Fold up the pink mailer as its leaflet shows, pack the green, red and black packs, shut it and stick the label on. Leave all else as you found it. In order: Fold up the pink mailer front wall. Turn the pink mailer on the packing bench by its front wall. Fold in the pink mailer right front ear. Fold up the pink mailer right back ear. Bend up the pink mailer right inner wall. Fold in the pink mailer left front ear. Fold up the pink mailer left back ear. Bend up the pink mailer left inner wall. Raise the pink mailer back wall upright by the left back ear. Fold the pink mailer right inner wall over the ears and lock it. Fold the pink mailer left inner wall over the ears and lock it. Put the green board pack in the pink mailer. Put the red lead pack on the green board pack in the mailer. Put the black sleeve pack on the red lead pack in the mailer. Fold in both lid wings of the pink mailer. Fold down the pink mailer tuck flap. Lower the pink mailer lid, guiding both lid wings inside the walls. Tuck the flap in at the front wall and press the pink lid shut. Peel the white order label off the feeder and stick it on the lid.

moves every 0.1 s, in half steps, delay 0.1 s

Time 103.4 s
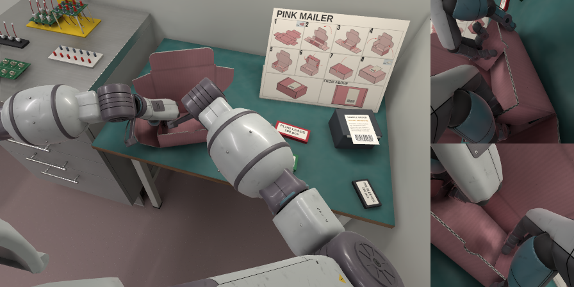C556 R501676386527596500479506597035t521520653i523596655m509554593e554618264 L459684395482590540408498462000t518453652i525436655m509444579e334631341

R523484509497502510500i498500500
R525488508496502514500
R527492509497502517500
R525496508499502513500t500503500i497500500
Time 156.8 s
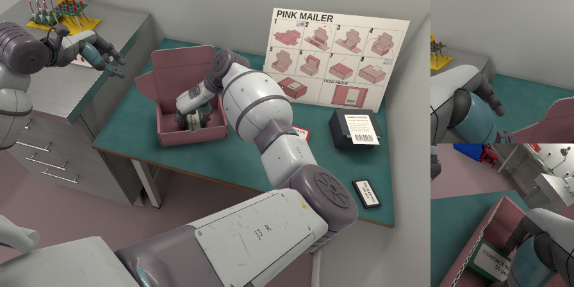C556 R483683394497599514401499483034t521519653i522590655m509556578e543614292 L435633404561578510516500401016t522468653i523416655m509446593e338657305

Rt500504499i501495499
R503502499t500499500i500501500
R503500499
Ri500501500
Rt500499500i500501500
Ri500502500
Rt500495500i499506500m500500501
Rt501493500i500512500m500499506
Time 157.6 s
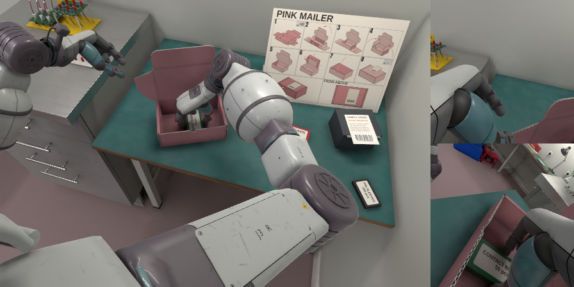C556 R483683394497599514401500483037t521517653i522593655m509556578e543614292 L435632404561578510516500401016t522468653i523416655m509446593e338657305

Rt501491500i500516499m500498509
Rt500490500m500498509
Rt500491500i500508500m500500507
Rt500495500m500500505
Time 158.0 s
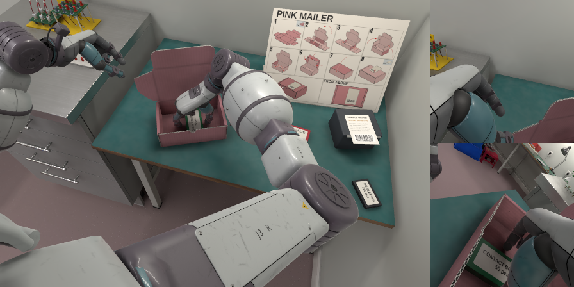C556 R483683394497599514401500483055t521506653i521609654m509554588e543614292 L435632404561578510516500401016t522468653i523416655m509446593e338657305

Rt500499500m500500504
R500494500
R498474499e510486503
R499452497e518476501
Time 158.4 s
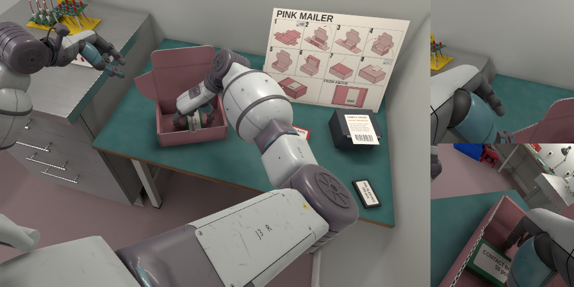C556 R483682394497599514401500483059t521504653i521612655m509554593e544613292 L435633404561578510516500401016t522468653i523416655m509446593e338657305

R502428492
R508416484500502500500
R521416480500510500500
R530426481499520502500
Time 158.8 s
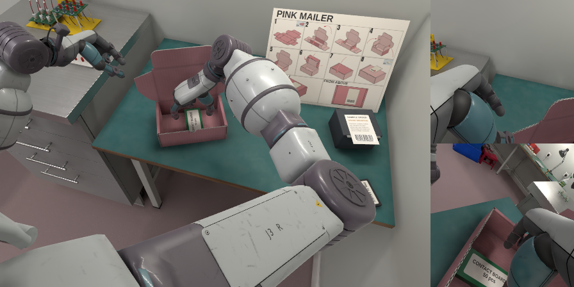C556 R484667392498599514401501484059t521504653i521612655m509554593e551607289 L435632404561578510516500401016t522468653i523416655m509446593e338656305

R539450489499530502500
R545474494499536502500
R547490500500538500500
R544496501500538500500
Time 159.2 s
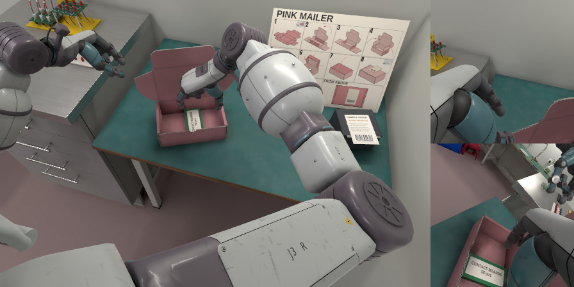C556 R493658390501599514400500507059t521504653i521612655m509554593e558603280 L435633404561578510516500401016t522468653i523416655m509446593e338657305

R543498502500538500500
R544500501502538501500e526484460
R544500501502538501500
R547500500502538501500
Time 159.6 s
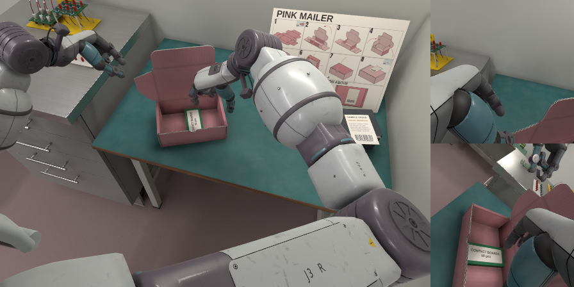C556 R502658390505599513406500534059t521504653i521612655m509554593e563600272 L435633404561578510516500401016t522468653i523416655m509446593e338657305

R544500501500538500500
R545502499500538500500
R544500501500538500500
R544500501503538499500
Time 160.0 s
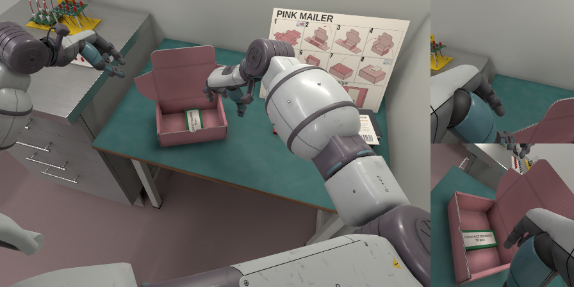C556 R512658390508599510419500559059t521504653i521612655m509554593e566598265 L435633404561578510516500401016t522468653i523416655m509446593e338657305

R545500499503538499500
R543502498500538500500
R543500498500538500500
R543502498500538500500
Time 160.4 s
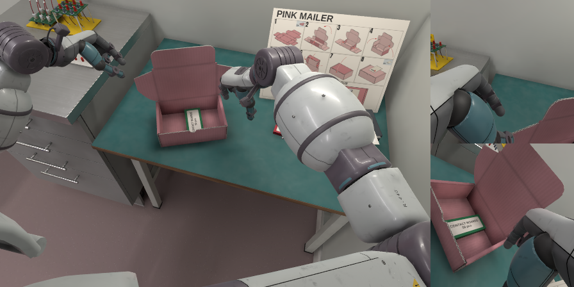C556 R521658390511599508439500579059t521504653i521612655m509554593e568596259 L435632404561578510516500401016t522468653i523416655m509446593e338657305

R545502499501538498500
R545500499501538498500
R544502496500538500500
R544502496500538500500
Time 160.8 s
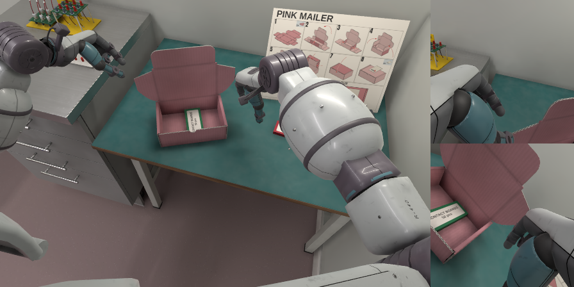C556 R530658389513599505463500593059t521504653i521612655m509554593e569596255 L435632404561578510516500401016t522468653i523416655m509446593e338657305

R543502498501538498500
R543502498501538498500
R543504498501538498500
R546502497500538500500
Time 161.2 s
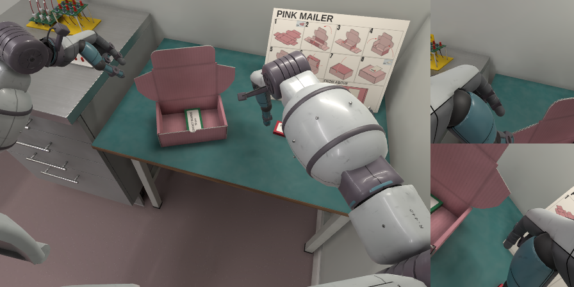C556 R540659389513599501491500600059t521504653i521612655m509554593e569597253 L435633404561578510516500401016t522468653i523416655m509446593e338657305

R546506497500538500500
R548508498500538500500
R550514498499538497500
R554524495499536497500e495508504
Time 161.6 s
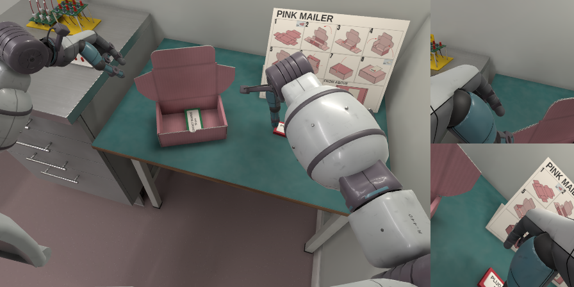C556 R550660388513599498519500598059t521504653i521612655m509554593e568599253 L435632404561578510516500401016t522468653i523416655m509446593e338657305

R556540496501528498500
R559552495501520498500
R551566496498510499500
R541562497
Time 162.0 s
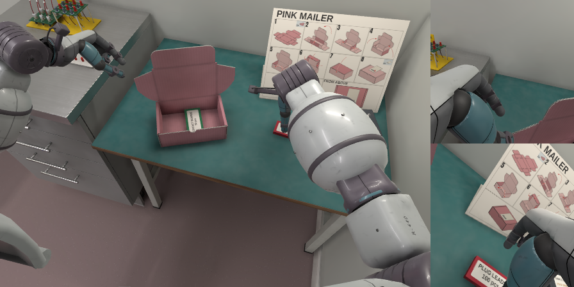C556 R561669387512599495537500593059t521504653i521612655m509554593e567602253 L435633404561578510516500401016t522468653i523416655m509446593e338657305

R523540497
R505514499501500498500
hold
hold
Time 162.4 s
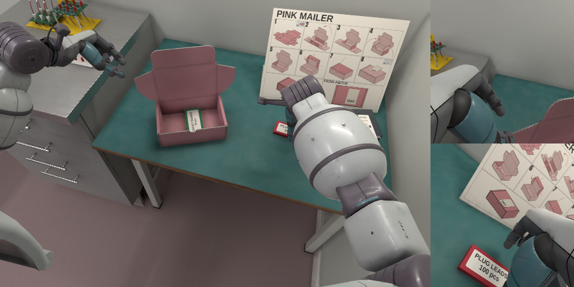C556 R566676387513599495537500593059t521504653i521612655m509554593e566603253 L435632404561578510516500401016t522468653i523416655m509446593e338657305

hold
R500504500
R497514501t500504500i500497500
R495526501t500507500i500493500
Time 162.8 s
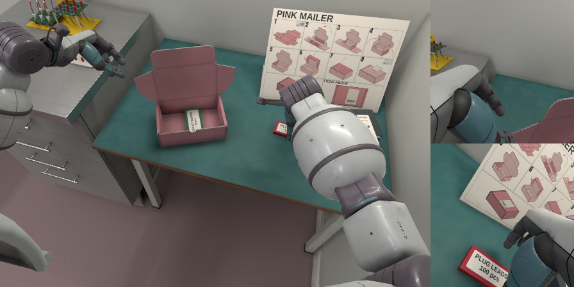C556 R566676387513599495537500593059t521504653i521612655m509554593e566604253 L435632404561578510516500401016t522468653i523416655m509446593e338657305

R495530501t500510500i500490500
R499528502t500511500i500489500
R500524500t500511500i500489500
R501524498t500510500i500489500
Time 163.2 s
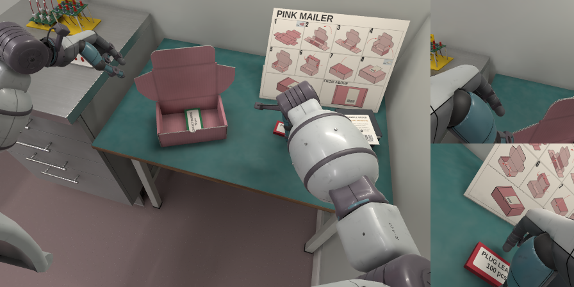C556 R565682387513599495537500593041t521515653i521600655m509554593e564607253 L435632404561578510516500401016t522468653i523416655m509446593e338657305

R500514500t500509500i501489500
R500506500t500509500i500497500
Rt500498500i500499500
Rt501501499i501495499m500500499
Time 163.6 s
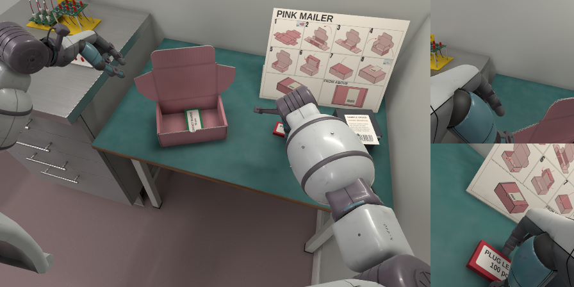C556 R565684387513599495537500593029t521523654i522593655m509554593e564607253 L435632404561578510516500401016t522468653i523416655m509446593e338657305

Rt501504499i501491499m500500496
Rt501508499i501490499
Ri501492499m500500496
Rt500511499i501490499m500500496
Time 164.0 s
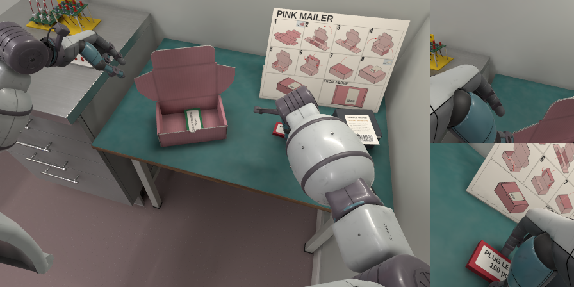C556 R565684387513599495537500593029t522522653i522589655m509554589e564607253 L435633404561578510516500401016t522468653i523416655m509446593e338657305

Rm500500496
Rm500500496
R500496500m500500496
R500476500500498500500
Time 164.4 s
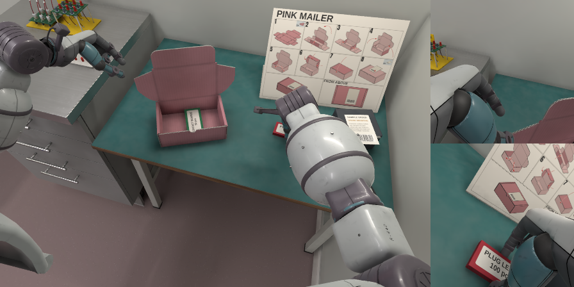C556 R565684387513599495537500593029t521523653i522589655m509554584e564607253 L435633404561578510516500401016t522468653i523416655m509446593e338657305

R500450500500492500500i501490498m500500496
R497422501500482500500
R491410499500474500500e531442488
R481414500500468500500m500502498
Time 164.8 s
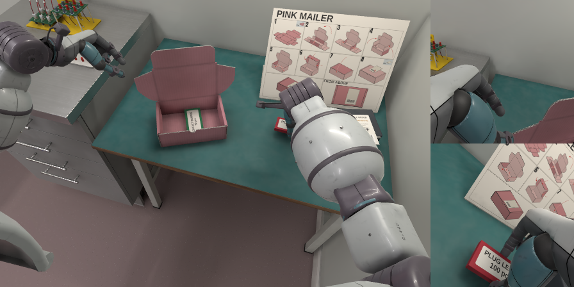C556 R564673387514599496529500596029t521522653i522589655m509554580e568599251 L435632404561578510516500401016t522468653i523416655m509446593e338657305

R471432501499462502500
R460456501499460502500
R453468505501460503500
R449482504499462502500
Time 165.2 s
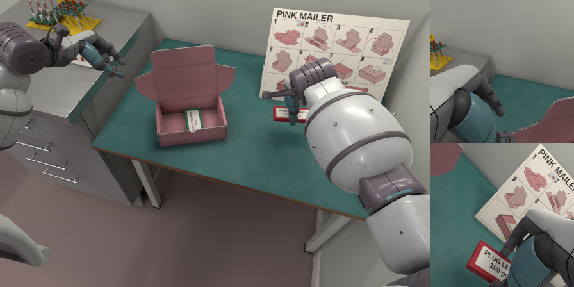C556 R558660387515599500502500600030t521522653i522589655m509556578e571592250 L435633404561578510516500401016t522468653i523416655m509446593e338657305

R446488505499462502500
R441496505499460502500
R443496506500460500500
R441500505500462500500
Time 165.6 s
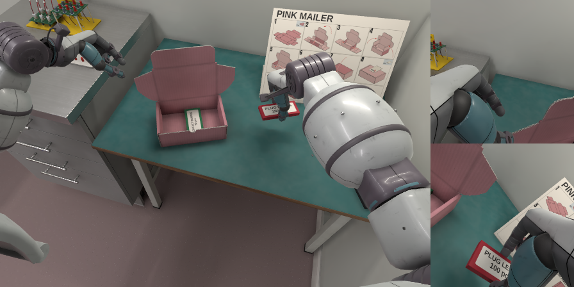C556 R546658388514599503474500597030t521522653i522589655m509556578e571592252 L435632404561578510516500401016t522468653i523416655m509446593e338657305

R442500503499462502500
R442500503499462502500
R443500506499462502500
R441502505499462502500
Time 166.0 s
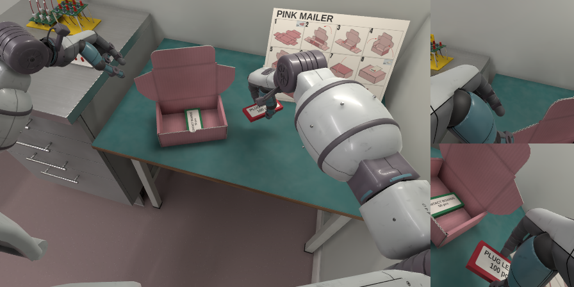C556 R534658389513599507449500586030t521522653i522589655m509556578e570594256 L435632404561578510516500401016t522468653i523416655m509446593e338657305

R441500505500462500500
R441500505500462500500t502510498
R442502503499462502500
R441504505499460502500e486510536
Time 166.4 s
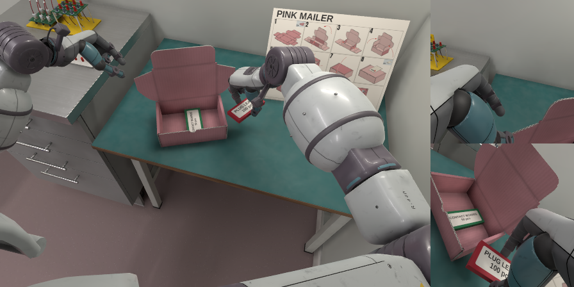C556 R522658390510599510427500568030t522522653i522589655m509556578e567597262 L435632404561578510516500401016t522468653i523416655m509446593e338657305

R443504506500460500500
R443504506500462500500
R442506503499462502500
R441504505499462502500
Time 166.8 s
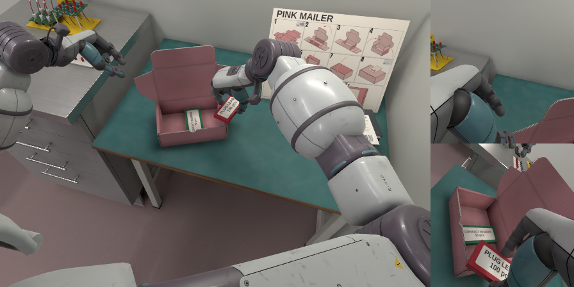C556 R509659391506599513410500545030t522522653i522589655m509556578e563600270 L435633404561578510516500401016t522468653i523416655m509446593e338657305

R443506506498462499500
R443508506498462499500
R443508506498462499500
R444508504500462500500
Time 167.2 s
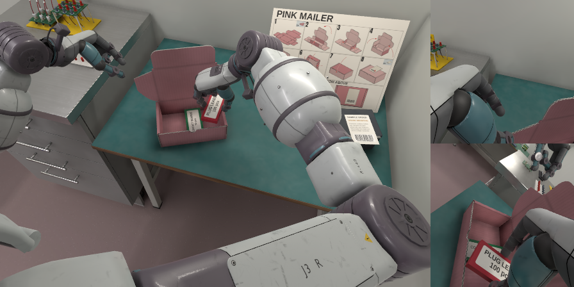C556 R497660392503599514402500518030t522522653i522589655m509556578e557603280 L435633404561578510516500401016t522468653i523416655m509446593e338657305

R441508505500462500500
R442508503498462499500
R444508504498464499500
R467504504500478500500e480498533
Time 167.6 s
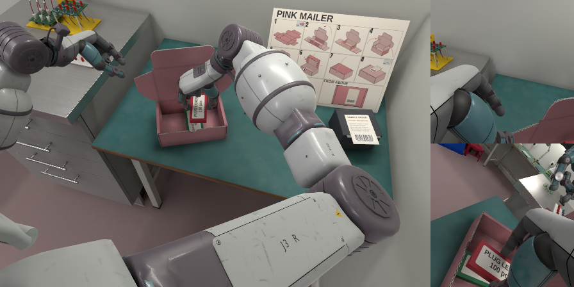C556 R485662393499599514401500490030t522522653i522589655m509556578e550606290 L435633404561579510516500401016t522468653i523416655m509446593e338657305

R487502502t499510499e495496513
hold
hold
hold
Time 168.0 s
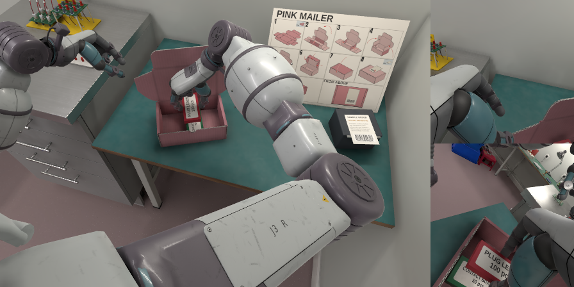C556 R482662393498599514401500483030t521522653i522589655m509556578e549606292 L435633404561578510516500401016t522468653i523416655m509446593e338657305

hold
hold
R500498500
hold
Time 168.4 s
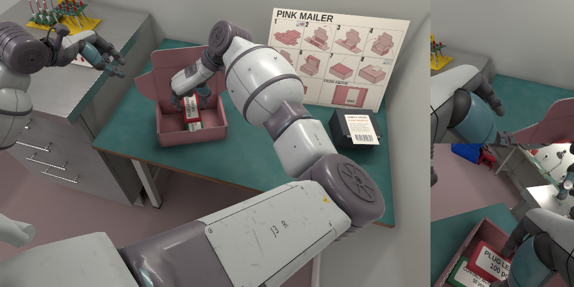C556 R482662393498599514401500484030t521522653i522589655m509556578e550606292 L435633404561578510516500401016t522468653i523416655m509446593e338657305

Rt502510499
hold
hold
R503516499500498500500
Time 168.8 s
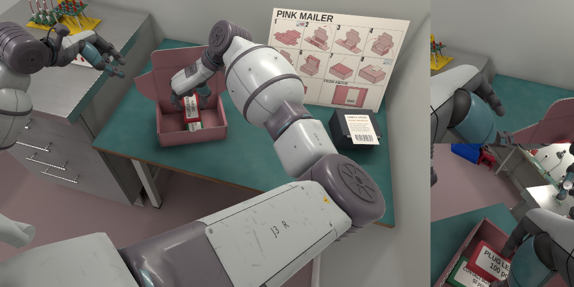C556 R482662393498599514401500484030t522522653i522589655m509556578e550606292 L435633404561578510516500401016t522468653i523416655m509446593e338657305

R504534498
R501552498
R500558500
R500556504
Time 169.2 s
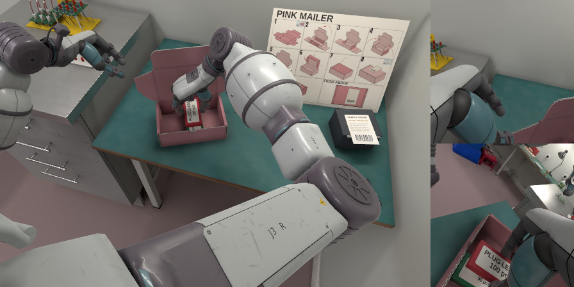C556 R483670393497599514401500483030t522522653i522589655m509556578e548609291 L435633404561578510516500401016t522468653i523416655m509446593e338657305

R499544509
R498532508
R498524503
R500514500
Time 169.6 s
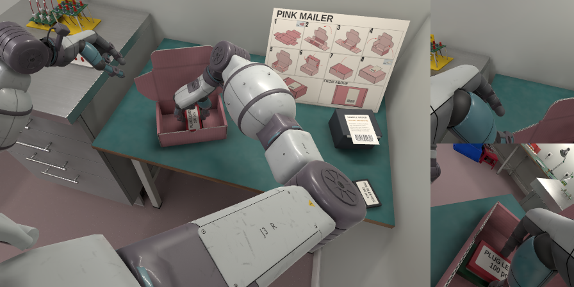C556 R482679394497599514402500483030t522522653i522589655m509556578e545612292 L435632404561578510516500401016t522468653i523416655m509446593e338657305

R500504500
R500502500
hold
Rt500508499i501493499
Rt500503500i500498500
R500500500t500499500i500501500
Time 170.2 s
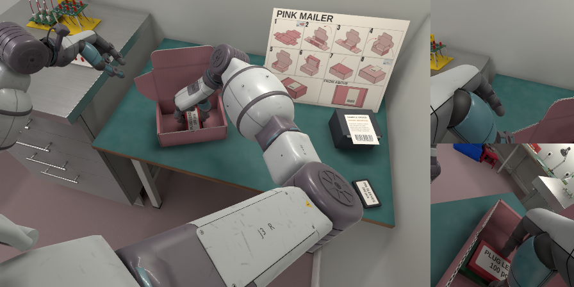C556 R482679394497599514401500483032t522521653i522591655m509556578e545612292 L435633404561578510516500401016t522468653i523416655m509446593e338657305

R500498500
Rt500499500i500501500
R499498502t500499500
Rt500497500i499503500
R500498500t500493500i499509500m500499504
Rt500491500i500511500m500498509
Rt500490500i500511500m500498509
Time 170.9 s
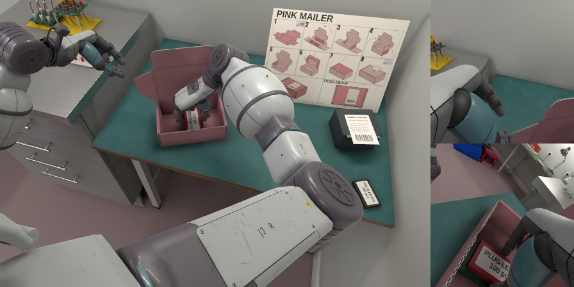C556 R482679394498599514401500483040t522516653i521597655m509555580e545612292 L435632404561578510516500401016t522468653i523416655m509446593e338657305

Rt499490500i500510500m500499509
Rt500490500i500511500m500500506
hold
Rt500497500m500501502
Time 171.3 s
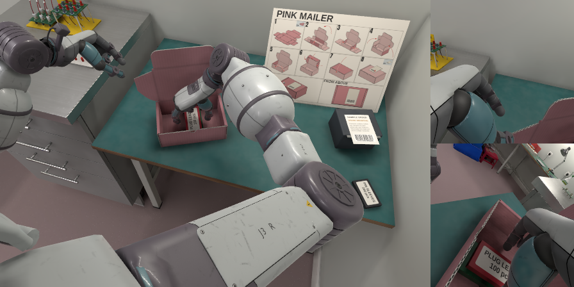C556 R482679394498599514401500483058t521504653i521611655m509554591e545612292 L435632404561578510516500401016t522468653i523416655m509446593e338657305

hold
Rt500501500
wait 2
R498502499e484526495
Re469546489
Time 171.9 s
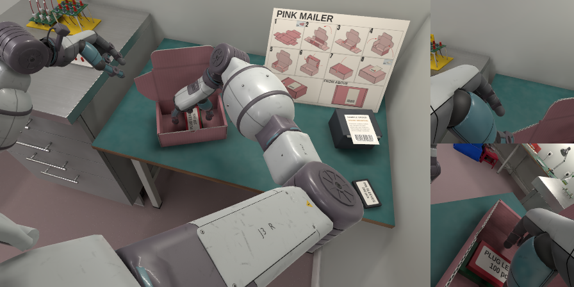C556 R482679394498599514401500483061t521503653i521613655m509555593e544614292 L435632404561578510516500401016t522468653i523416655m509446593e338657305

R499504497498500499500e463554487
Re461550491
R498502499e458550491
Re456548492
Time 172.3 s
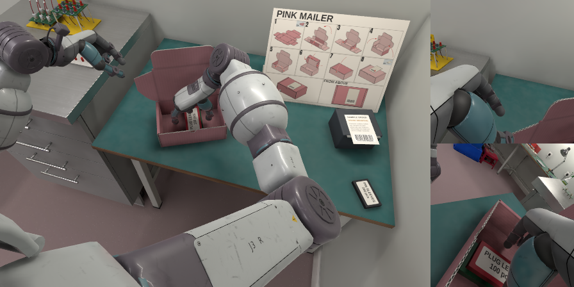C556 R482679394497599514401500483061t521503653i521613655m509555593e536625289 L435633404561578510516500401016t522468653i523416655m509446593e338657305

Re453546493
Re465532496
hold
R500500500
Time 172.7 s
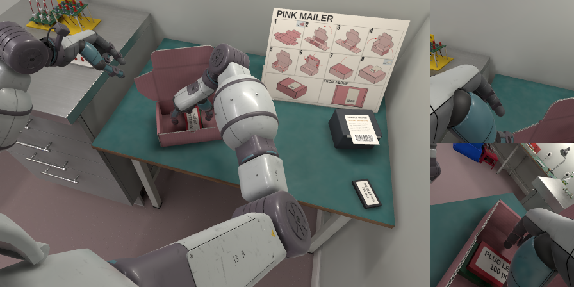C556 R482679394498599514401500483061t521503653i521613655m509555593e529632288 L435633404561578510516500401016t522468653i523416655m509446593e338657305

hold
hold
R500496500t500498500i500502500
R500476500t500495500i500505500
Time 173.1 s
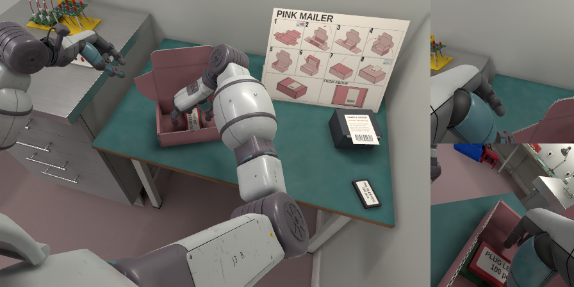C556 R482679394498599514401500483061t521503653i521613655m509555593e529631288 L435633404561578510516500401016t522468653i523416655m509446593e338657305

R501454498t500492500i500508500
R505432491t500490500i500509499
R512424479500502500500t500490499i500510498
R534426467500508500500t500493498
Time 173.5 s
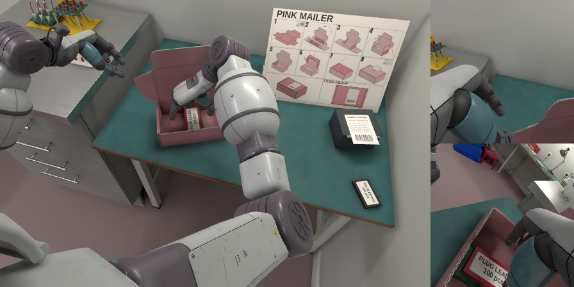C556 R483669393498599514401501483076t521492653i521623655m509555593e533629288 L435633404561578510516500401016t522468653i523416655m509446593e338657305

R555438458503518499500t500496499
R578462456504528498500
R592486455504534498500
R598500456505536499500
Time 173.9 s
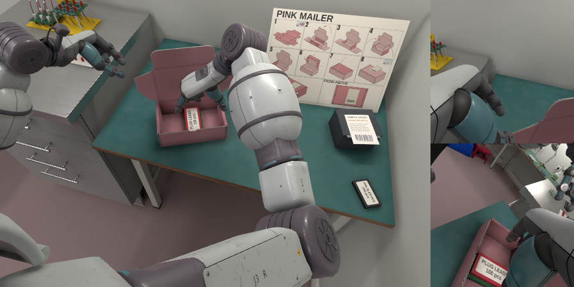C556 R496658385502599516400503499084t521487652i521628653m509555593e544626273 L435633404561578510516500401016t522468653i523416655m509446593e338657305

R597502458507536497500
R597500458507536497500e538490406
R597500455505536496500e532488407
R596502453506536494500
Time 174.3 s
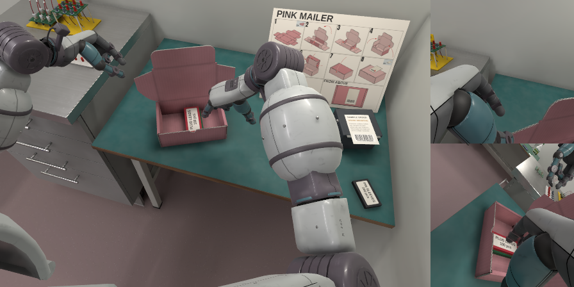C556 R517658376509598519403504525084t521487652i521628653m509555593e552624253 L435632404561578510516500401016t522468653i523416655m509446593e338657305

R597502455506536494500
R595504454508538495500
R595504454508538495500
R596502453506536494500
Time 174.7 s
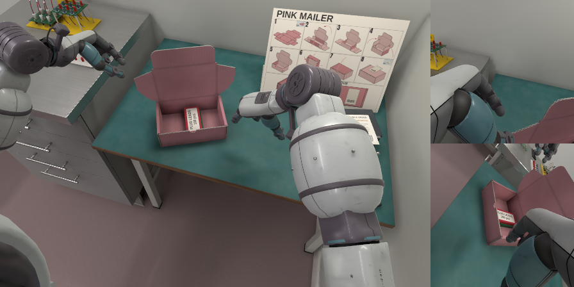C556 R537658366518596520414506551084t521487652i521628653m509555593e558619234 L435633404561578510516500401016t522468653i523416655m509446593e338657305

R595502454506536494500e508482424
R595502454506536494500e501490428
R595504454507536497500
R595502454507538497500
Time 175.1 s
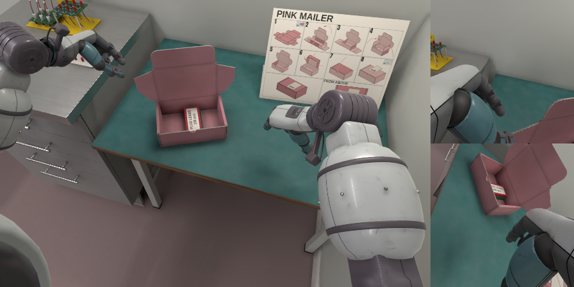C556 R557658356526595518430505571084t521487652i521628653m509555593e559616219 L435633404561578510516500401016t522468653i523416655m509446593e338657305

R595504454506538494500
R594504456506538494500
R594504456506536494500e479512457
R594504456506536494500e476518462
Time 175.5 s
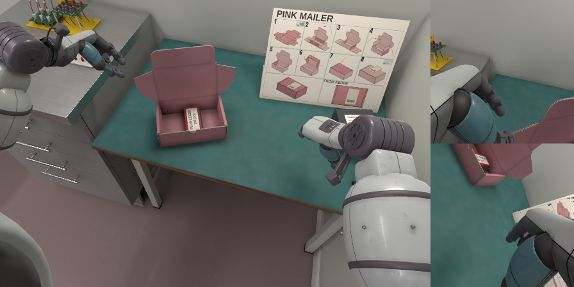C556 R578659347532594514452503588084t521487652i521628653m509555593e556616208 L435632404561578510516500401016t522468653i523416655m509446593e338657305

R594506456504536493500e476518469
R588518457503532495500
R581526462503528495500
R569544467502520497500
